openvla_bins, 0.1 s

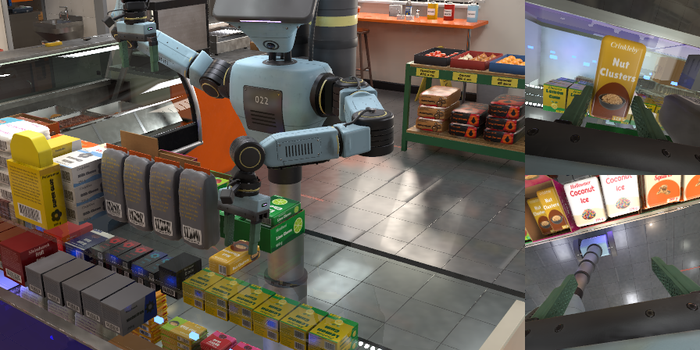R -350 -313 1893, 3 94 35, -80 -19 57, 110. L -48 155 1479, -7 97 25, -79 -21 58, 58. Camera 702, -2 -94 -35

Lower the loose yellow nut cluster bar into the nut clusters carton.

128 128 128 128 128 128 255 129 122 126 128 128 128 112
